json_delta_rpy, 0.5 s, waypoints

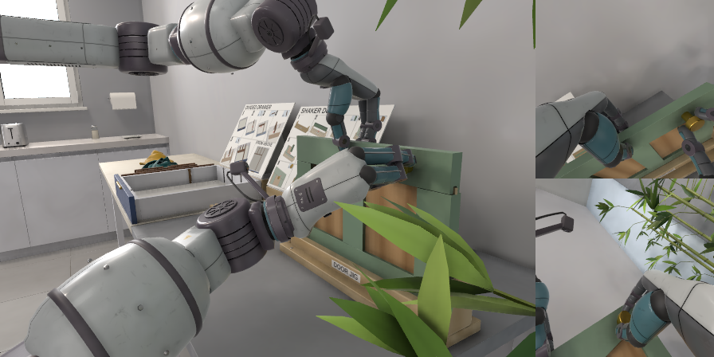R 742 -368 242, 100 1 0, 1 -85 53, 11, tips 21 36 153, 23 80 155, 9 56 78. L 783 -236 256, 3 -3 -100, -100 0 -3, 14, tips 22 -39 153, 30 -73 155, 5 -75 154. Base. Camera 347 -731 342, 45 87 -21, 88 -47 -4

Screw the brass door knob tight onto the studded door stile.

{"right": {"position": {"x": -0.4, "y": 0.2, "z": 0.0}, "rotation": {"roll": 20.7, "pitch": 0.0, "yaw": -0.1}, "grip": 0.00, "thumb": {"thumb_x": 4.8, "thumb_y": 25.3, "thumb_z": -8.1}, "index": {"index_x": 4.5, "index_y": -24.2, "index_z": -8.0}, "middle": {"middle_x": 0.0, "middle_y": -0.5, "middle_z": 0.4}}, "left": {"position": {"x": -0.6, "y": -0.7, "z": 1.1}, "rotation": {"roll": -0.1, "pitch": -0.1, "yaw": -0.1}, "grip": 0.00, "thumb": {"thumb_x": 2.4, "thumb_y": -21.6, "thumb_z": -7.0}, "index": {"index_x": -0.7, "index_y": 15.8, "index_z": -6.0}, "middle": {"middle_x": 0.7, "middle_y": 6.5, "middle_z": -2.7}}, "base": {"forward": 0.1, "left": -0.1, "turn_left": 0.0}}
